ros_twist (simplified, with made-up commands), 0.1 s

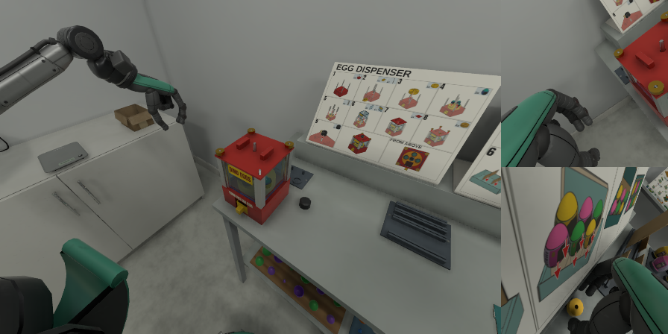R 577 -553 834, 1 1 -100, 0 -100 -1, 39, tips 15 20 125, 24 74 125, 6 74 125, -10 41 66, -21 39 60. L 458 439 1087, 0 0 -100, -97 25 0, 31, tips 15 -24 125, 24 -70 125, 6 -70 125, -10 -41 66, -22 -39 59. Base. Head 25 34. Camera 134 37 1308, 68 35 -65, 42 -91 -5

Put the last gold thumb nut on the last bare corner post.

right_twist: {linear: {x: -0.002, y: -0.002, z: -0.046}, angular: {x: 0.00, y: 0.00, z: 0.00}}
right_gripper: {position: 0.039}
right_thumb: {thumb_x: 0.000, thumb_y: 0.000, thumb_z: 0.000}
right_index: {index_x: 0.000, index_y: 0.000, index_z: 0.000}
right_middle: {middle_x: 0.000, middle_y: 0.000, middle_z: 0.000}
right_ring: {ring_x: 0.000, ring_y: 0.000, ring_z: 0.000}
right_little: {little_x: 0.000, little_y: 0.000, little_z: 0.000}
left_twist: {linear: {x: 0.000, y: 0.000, z: 0.000}, angular: {x: 0.00, y: 0.00, z: 0.00}}
left_gripper: {position: 0.031}
left_thumb: {thumb_x: 0.000, thumb_y: 0.000, thumb_z: 0.000}
left_index: {index_x: 0.000, index_y: 0.000, index_z: 0.000}
left_middle: {middle_x: 0.000, middle_y: 0.000, middle_z: 0.000}
left_ring: {ring_x: 0.000, ring_y: 0.000, ring_z: 0.000}
left_little: {little_x: 0.000, little_y: 0.000, little_z: 0.000}
cmd_vel: {linear: {x: 0.000, y: 0.000}, angular: {z: 0.00}}
head: {pan: 0.00, tilt: 0.00}
